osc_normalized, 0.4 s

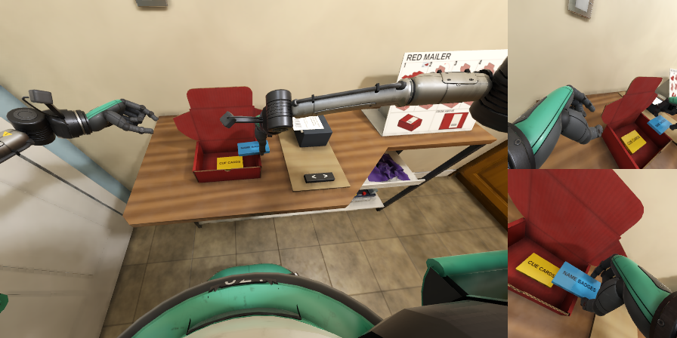R 490 -70 933, 0 0 -100, 100 0 0, 29, tips 15 17 124, 15 75 126, 6 45 63, -10 43 56, -22 42 51. L 542 254 997, 0 -82 -58, -98 12 -17, 18, tips 15 -23 125, 15 -70 126, 6 -44 75, -10 -40 66, -22 -39 59. Base. Head -6 49. Camera 113 -8 1327, 58 -6 -81, -10 -100 1

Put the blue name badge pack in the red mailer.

[0.057, 0.492, -0.138, -0.009, -0.011, -0.009, 0.71, 0.000, 0.000, 0.000, 0.000, 0.000, 0.000, 0.000, 0.000, 0.000, 0.000, 0.000, 0.000, 0.000, 0.000, 0.000, 0.000, 0.000, 0.000, 0.000, 0.000, 0.000, 0.62, 0.000, 0.000, 0.000, 0.000, 0.000, 0.000, 0.000, 0.000, 0.000, 0.000, 0.000, 0.000, 0.000, 0.000, 0.000, 0.000, 0.000, 0.000, 0.000, 0.000]
